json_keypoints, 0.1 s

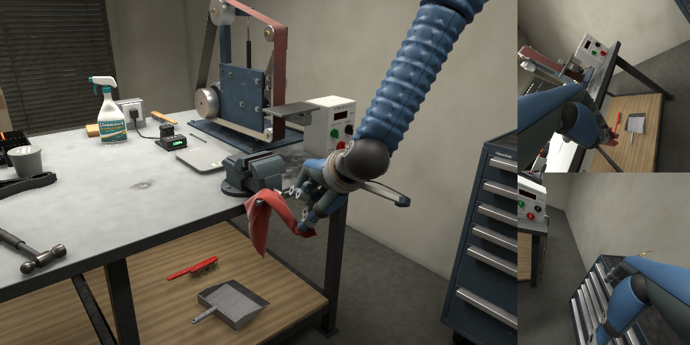R 642 102 1081, 0 0 -100, 100 0 0, 154, tips 26 -17 196, 37 167 199, 7 168 200, -22 168 194. L 451 801 920, 9 43 -90, -99 -8 -13, 0, tips 26 -63 199, 30 -86 201, 11 -72 101, -19 -69 90. Camera -400 798 1421, 91 13 -40, 14 -99 0
{"right": {"points": [642.5, 102.5, 1200.9, 555.7, 102.3, 1081.0, 729.3, 102.4, 1080.9], "thumb": [26.3, -17.3, 196.4], "index": [37.1, 167.0, 198.5], "middle": [7.0, 167.8, 199.6], "ring": [-22.1, 168.4, 193.7]}, "left": {"points": [441.1, 749.6, 1028.1, 441.5, 800.6, 919.0, 461.2, 802.3, 921.7], "thumb": [25.9, -63.3, 198.8], "index": [30.3, -86.3, 201.0], "middle": [10.8, -72.0, 101.2], "ring": [-19.3, -68.8, 89.5]}}

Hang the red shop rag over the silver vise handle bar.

{"right": {"points": [642.6, 102.4, 1200.8, 555.7, 102.2, 1080.9, 729.3, 102.4, 1080.7]}, "left": {"points": [443.9, 756.2, 1006.4, 444.4, 807.1, 897.3, 464.2, 808.8, 900.0], "thumb": [27.9, -79.5, 193.5], "index": [33.3, -68.2, 194.8], "middle": [10.8, -71.4, 101.6], "ring": [-19.4, -68.8, 89.4]}}
